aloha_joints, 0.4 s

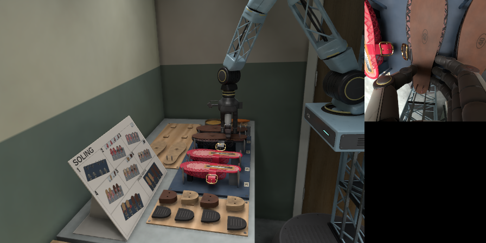R joints -7 28 -27 130 38 32 44, 525 -109 94, 1 12 -99, -10 -99 -12, 36, tips 0 -31 175, 30 31 178, 0 28 178, -30 24 177. Torso joints 488. Camera 593 1146 604, 12 -94 -33, -99 -10 -6
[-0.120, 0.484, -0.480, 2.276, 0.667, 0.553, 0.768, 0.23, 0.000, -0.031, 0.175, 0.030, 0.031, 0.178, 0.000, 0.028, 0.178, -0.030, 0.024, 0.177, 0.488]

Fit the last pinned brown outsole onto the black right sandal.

[-0.120, 0.482, -0.479, 2.277, 0.668, 0.552, 0.767, 0.26, 0.000, -0.034, 0.175, 0.030, 0.033, 0.178, 0.000, 0.030, 0.178, -0.030, 0.027, 0.178, 0.488]
